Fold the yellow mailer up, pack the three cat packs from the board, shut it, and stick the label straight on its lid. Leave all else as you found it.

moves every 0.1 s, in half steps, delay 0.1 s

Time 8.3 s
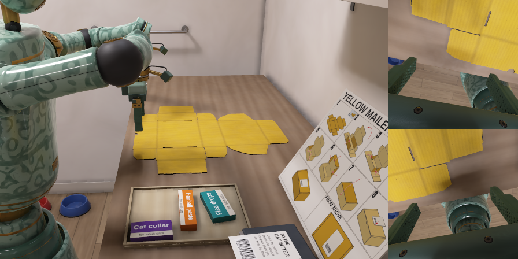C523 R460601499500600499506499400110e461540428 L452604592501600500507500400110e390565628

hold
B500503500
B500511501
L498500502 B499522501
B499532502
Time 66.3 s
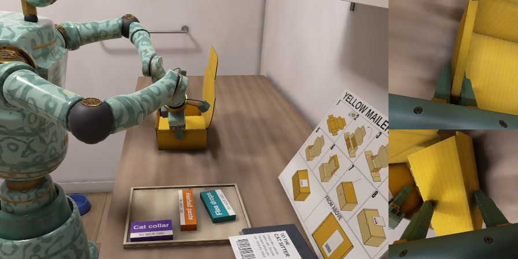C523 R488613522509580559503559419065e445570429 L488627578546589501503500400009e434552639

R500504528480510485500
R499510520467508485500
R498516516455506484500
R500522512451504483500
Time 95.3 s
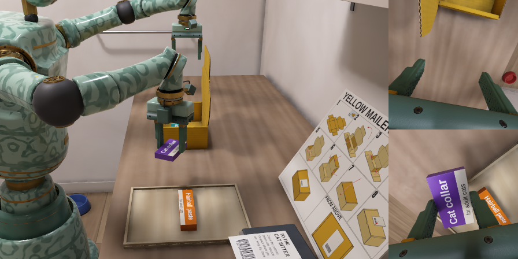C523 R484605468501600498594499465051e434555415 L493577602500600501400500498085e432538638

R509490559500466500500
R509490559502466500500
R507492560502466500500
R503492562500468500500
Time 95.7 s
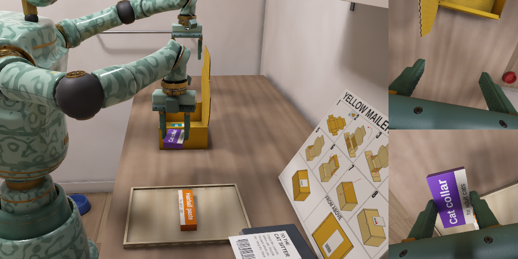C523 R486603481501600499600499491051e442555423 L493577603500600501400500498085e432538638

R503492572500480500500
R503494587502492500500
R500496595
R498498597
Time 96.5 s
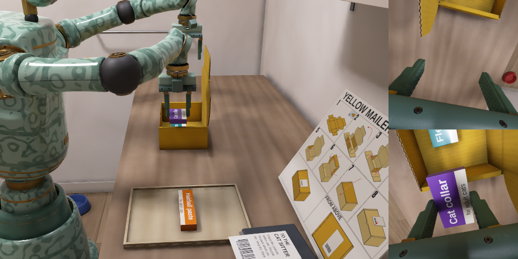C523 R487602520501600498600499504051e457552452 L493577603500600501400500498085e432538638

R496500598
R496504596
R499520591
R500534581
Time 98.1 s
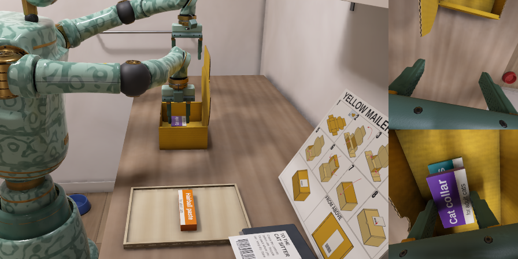C523 R487623550501600499600499504051e458563484 L493577603500600500400500498085e432538638

R498514498
R500508500500500500518
R500504500
hold
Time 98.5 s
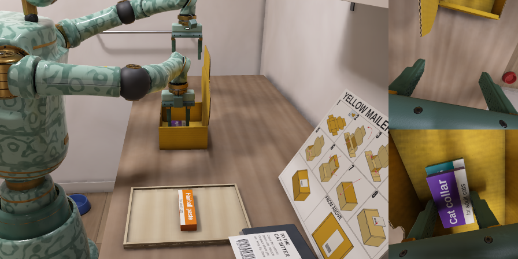C523 R487626550502600499600499504051e458566484 L493577603500600500400500498085e432538638

hold
hold
hold
R500454500
R499412494
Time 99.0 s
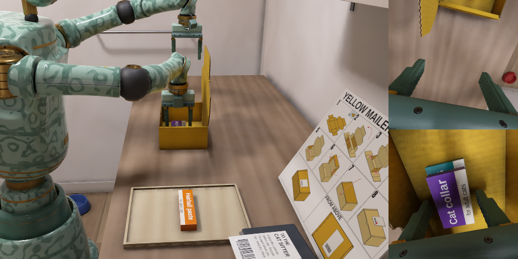C523 R487625550501600498600499504069e458566484 L493577603500600500400500498085e432538638

R497412468
R497430440
R500450417
R500466405
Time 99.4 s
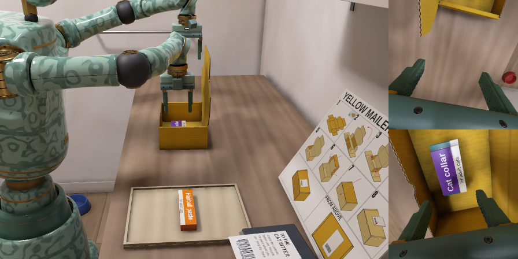C523 R487607541502600499600498504069e459555477 L493577603500600500400500498085e432538638

R499482399
R501492397
R500498395
R502500394
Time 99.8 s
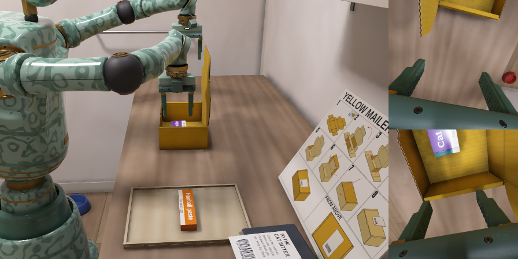C523 R487603519502600499600498504069e457553456 L493577603500600500400500498085e432538638

R502502394
R500502395
R503502396
R505504396498500502496
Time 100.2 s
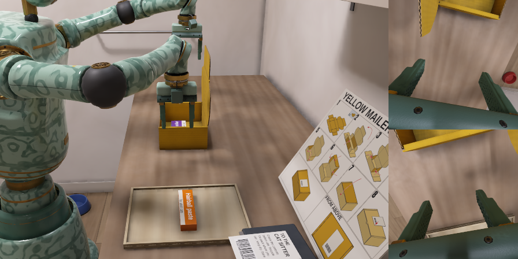C523 R487604496502600499600498504069e451554436 L493577603500600500400500498085e432538638

R507508398
R509510400500498500500
R509510400500498500496
R509512400
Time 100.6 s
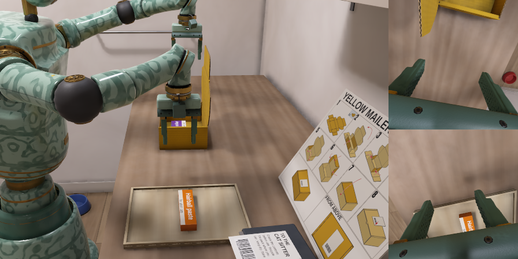C523 R489606473501600499600499505061e441557422 L493577603500600500400500498085e432538638

R511512399498498500496
R511512399
R511512399500498500496
R511512399
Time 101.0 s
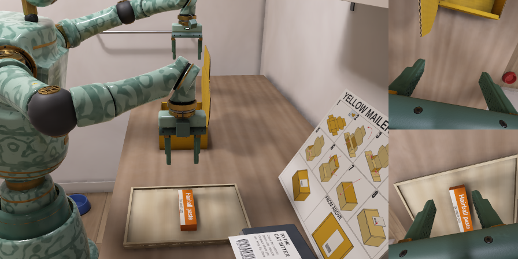C523 R492608451501600499600499506053e432559413 L493577603500600500400500498085e432538638

R511512399498500500496
R510510407
R506506445
R499502482500498498500
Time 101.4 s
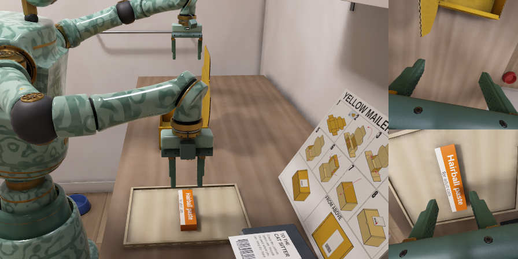C523 R494611430501600499600499506049e426561408 L493577602500600500400500498085e432538638

hold
hold
R500498502
hold
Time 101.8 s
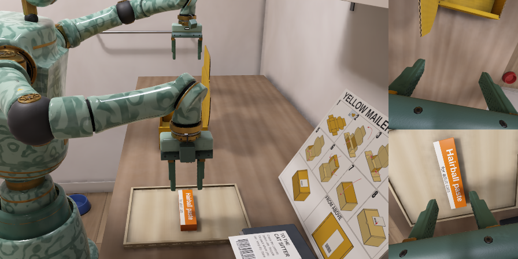C523 R494611429501600499600499507049e425562407 L493577603500600500400500498085e432538638

R499518506
R496554517500502500500
R494572517
R498570510
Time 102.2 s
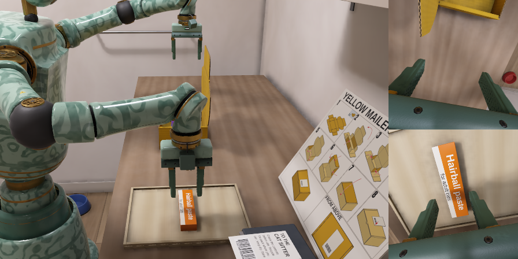C523 R494619431501600499600499507049e425564408 L493577603500600500400500498085e432538638

R499552504
R498532502
R498516500
hold
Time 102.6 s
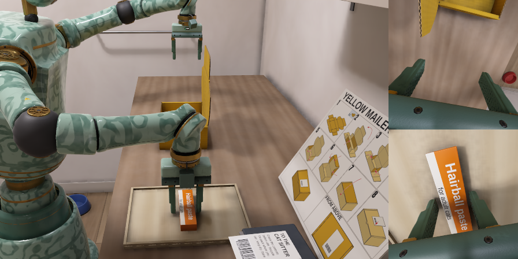C523 R494629432501600499600499507049e425568408 L493577602500600501400500498085e432538638

hold
R498498500500500500496
hold
R500498500500500500496
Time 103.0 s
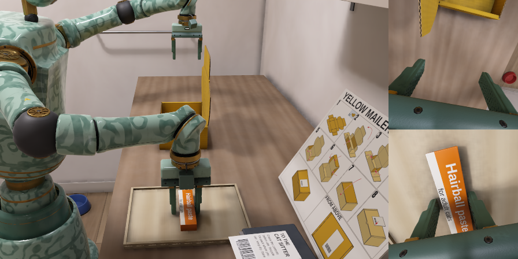C523 R494630432501600499600499507045e425568408 L493577603500600500400500498085e432538638

hold
R500498500500500500496
hold
R498500500500500500496
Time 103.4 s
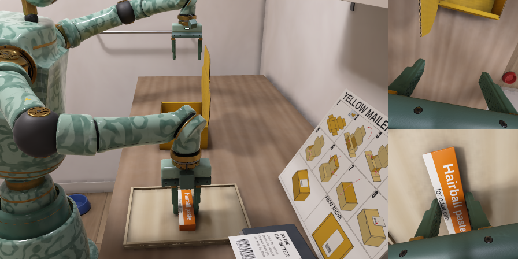C523 R494630432501600499600499507037e425568408 L493577603500600501400500498085e432538638

hold
hold
R498500500500500500496
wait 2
R500482500
R500460500
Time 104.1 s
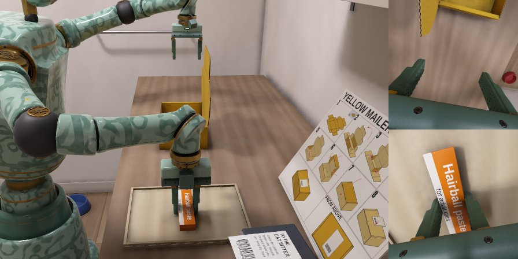C523 R494630432501600499600499507035e425568408 L493577603500600500400500498085e432538638

R499434506
R496418517
R493430548
R491456578500502500500
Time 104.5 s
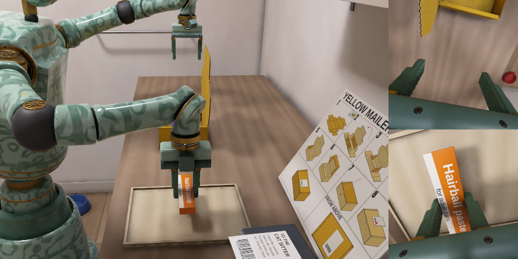C523 R493617434501600499600499507035e425564408 L493577602500600501400500498085e432538638

R489472591
R488478595
R488478595
R488478595500502500500
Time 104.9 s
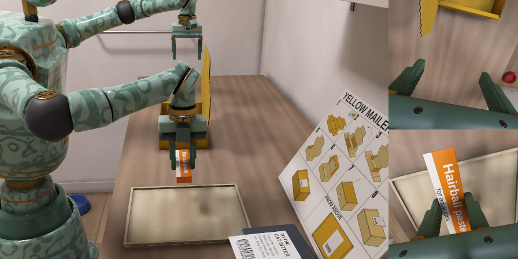C523 R491609453501600499600499506035e431561412 L493577603500600501400500498085e432538638

R488478595
R488478595
R488480595502500500500
R490484597502502500500
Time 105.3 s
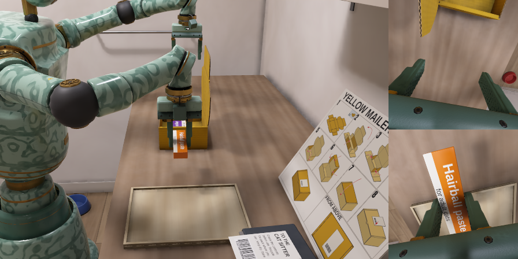C523 R489605474501600498600499505035e440558421 L493577603500600501400500498085e432538638

R492488596
R494490596
R494494598
R494498598
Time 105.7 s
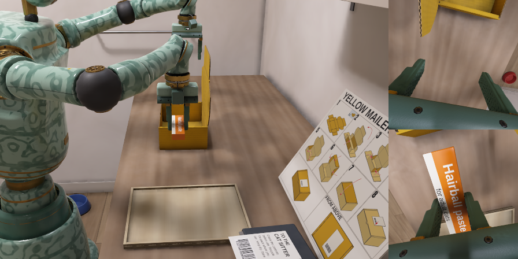C523 R487602495501600499600499504035e450554435 L493577603500600501400500498085e432538638

R496498598
R498498597
R496498596
R496498596
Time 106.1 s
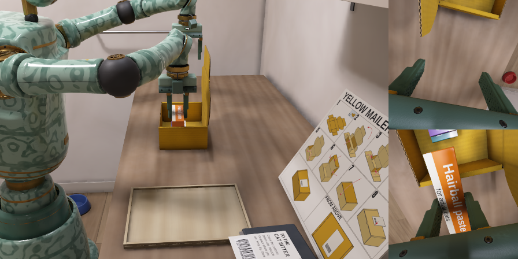C523 R487602517501600498600499504035e457552453 L493577603500600501400500498085e432538638

R496500598
R498504597
R499520591
R500534579
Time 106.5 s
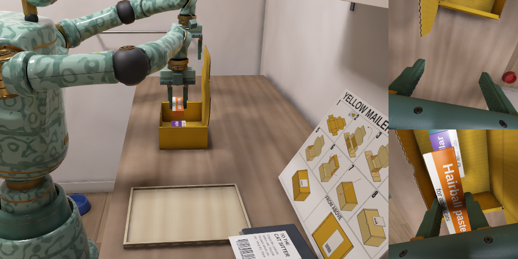C523 R486602539501600498600500504035e459552473 L493577603500600501400500498085e432538638

R501526546
hold
hold
hold
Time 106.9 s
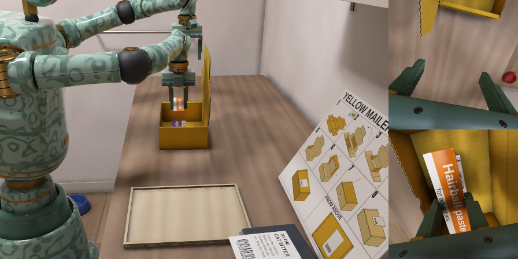C523 R487608550501600499600499504035e458555484 L493577603500600500400500498085e432538638

hold
hold
R498522500
R498546500
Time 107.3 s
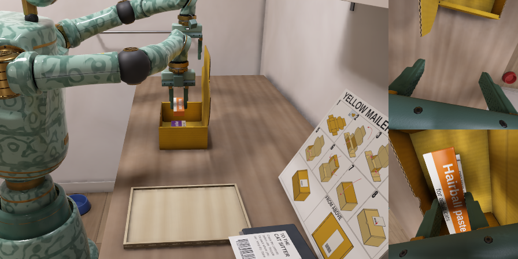C523 R487608550501600499600499504035e458555484 L493577603500600500400500498085e432538638

R500556500
R500552498
R498538498
R498524498
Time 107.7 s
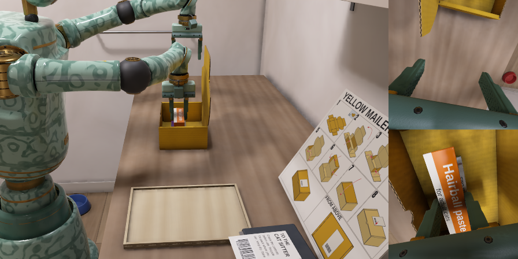C523 R487619550501600499600499504035e458562484 L493577603500600500400500498085e432538638

R498514500
R498508500500500500518
R498504500
hold
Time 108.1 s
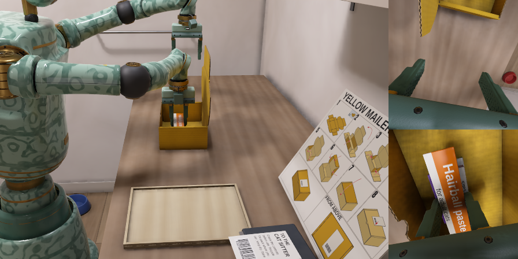C523 R487623550501600499600499504039e458565484 L493577603500600500400500498085e432538638

hold
hold
hold
R500456498
R501418490
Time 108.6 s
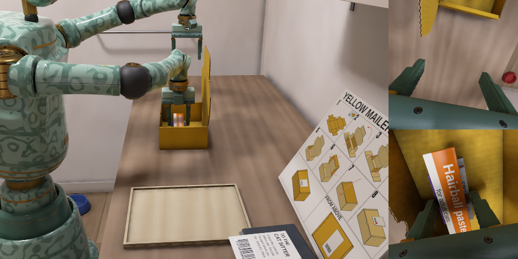C523 R487622550501600499600499504053e458565484 L493577603500600500400500498085e432538638

R498420462
R498438434500500500503
R502446419
R508448416500500500507
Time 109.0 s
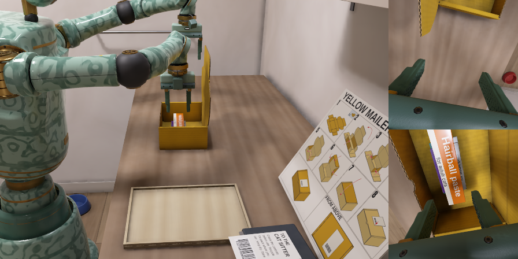C523 R487606540502600499600498504056e459555475 L493577603500600500400500498085e432538638

R512448417
R516446419498500500508
R518444420
R520444420498500502507
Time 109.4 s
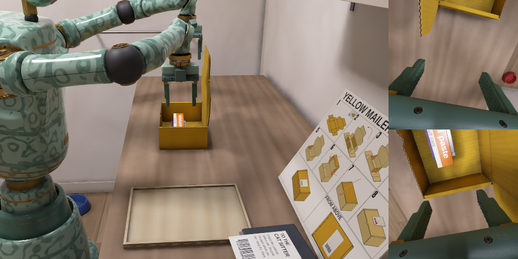C523 R490594522502600499600498504071e458548459 L493577603500600500400500498085e432538638

R520444420
R518444420500500500507
R519444422
R517448427
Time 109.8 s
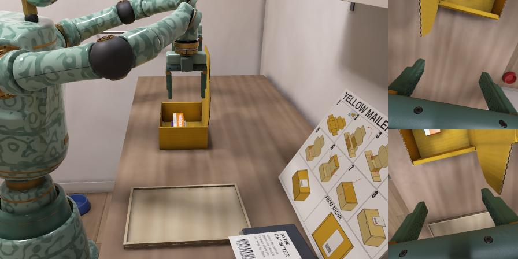C523 R494582504502600499600498504085e453542448 L493577603500600500400500498085e432538638

R510468456
R502490486
R500498500
hold
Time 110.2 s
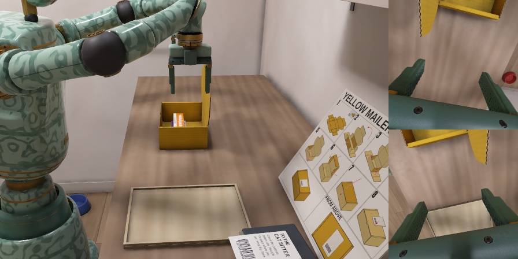C523 R496576496502600499600498504085e451538442 L493577603500600500400500498085e432538638

R503498506500500500496 L503496495498500500496
R522494527506500501500 L523490476494500501500
R544488550513500504496 L546484455488500502496
R555486558515502504496 L558482445484500502500
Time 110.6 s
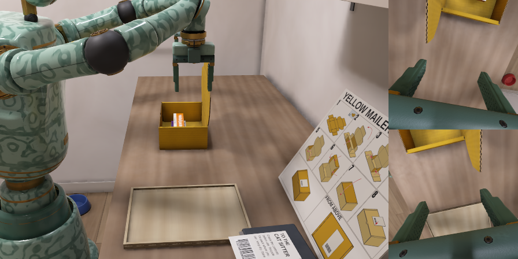C523 R499575500501600502600499504081e452538445 L497575599499600497400499498077e434538635

R555490558514502502500 L557486447486500502496
R539508547510500501496 L540506460490500499500
R525528531508500501500 L524528472494498499496
R510544515504500499496 L512544486496498499500
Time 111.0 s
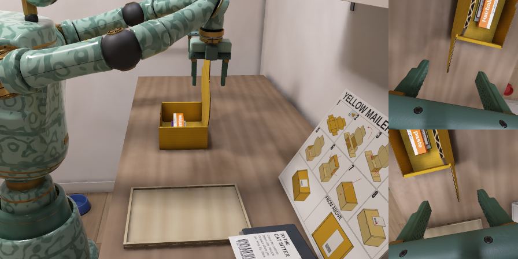C523 R510575511498599511600502504073e456540461 L507575589497599488400497498069e442538619

R503550504 L503548495498500498496
R498532500500500498496 L498532500
L498510500500500500496
R498498500502500500496
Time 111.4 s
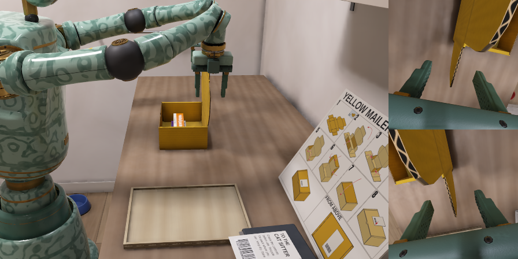C523 R511584513498599512600501504065e458546461 L509584588498599486400497497061e443544620

L498498500500500500496
R500500498500500500496 L498498500
L498498500500500500496
R498498500500500500496
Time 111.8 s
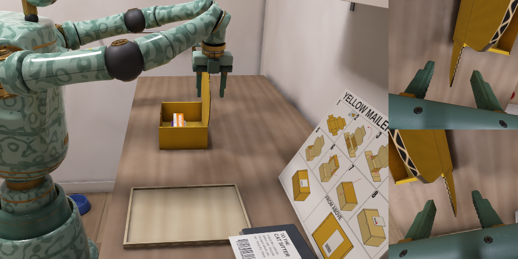C523 R511584512498599513600501504057e458546461 L508584588497599486400497497053e443544620

L498498500500500500496
R498498500500500500496
L498498500500500500496
R498498500500500500496
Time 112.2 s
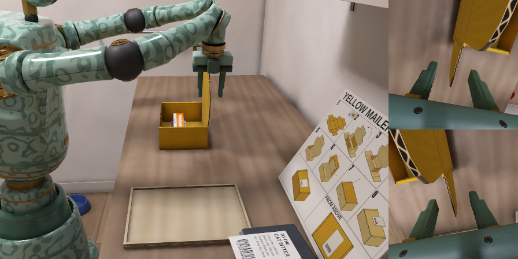C523 R511584513498599513600501504049e458546461 L508584588497599486400497497045e443544620

L498498500500500498496
R498498500500500500496
L500500500500500500496
R498498498500500500496 L500498498
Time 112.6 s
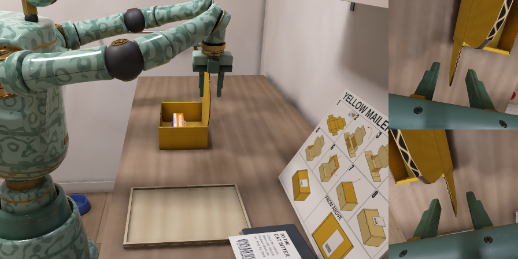C523 R511584513498599513600501504041e458546461 L508584588498599486400498497037e443544621

R500500498 L498498498500500500496
R500500500500500500496
L498498500500500500496
R498498500500500500496
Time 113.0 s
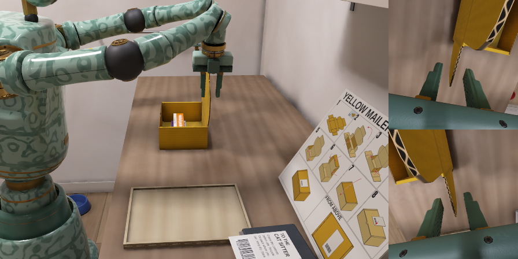C523 R511584512498599513600502504033e458546461 L508584588498599486400497497029e443544620

L500500500500500500496
R498498500500500498496
L498498500500500500496
R498498498500500500496
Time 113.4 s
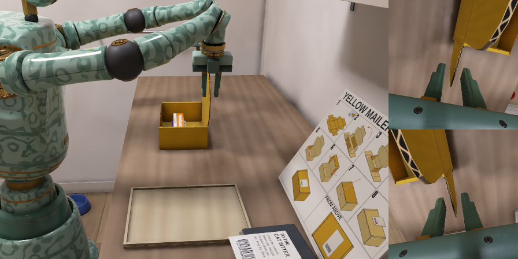C523 R511584513499599513600501504025e458546461 L509584588498599486400497497021e443544620

L498498498500500500496
R500498500500500500496
L498500500500500500496
R498500500500500500496
